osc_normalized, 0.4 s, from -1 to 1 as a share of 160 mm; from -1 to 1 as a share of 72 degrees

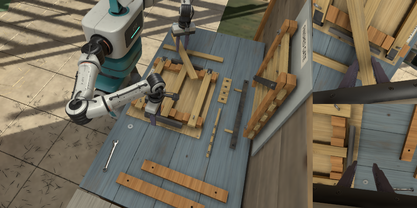R 389 -330 129, 0 0 -100, 0 -100 0, 48. L 349 212 117, 0 1 -100, -82 -57 -1, 39. Base. Camera 594 -849 1023, -21 55 -81, 93 36 0

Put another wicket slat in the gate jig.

[0.000, 0.000, 0.000, 0.000, 0.000, 0.000, 0.25, -0.067, -0.597, 0.002, 0.000, 0.002, -0.303, 0.56, 0.000, 0.000, 0.000]
